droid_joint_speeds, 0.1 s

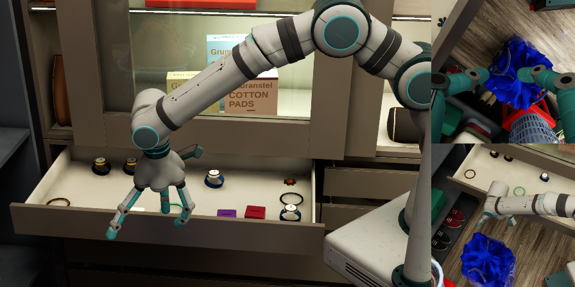R joints -49 30 15 81 -5 56 -94, 480 396 169, 2 -7 -100, -82 56 -6, 117, tips 0 -34 179, 29 17 179, -118 68 160. Camera -565 1025 1017, 71 -53 -48, -60 -80 -1

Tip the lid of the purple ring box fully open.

[0.18, 0.17, -0.02, -0.16, -0.06, 0.01, -0.83, 0.36, 0.000, 0.000, 0.000, 0.000, 0.000, 0.000, 0.000, 0.000, 0.000]
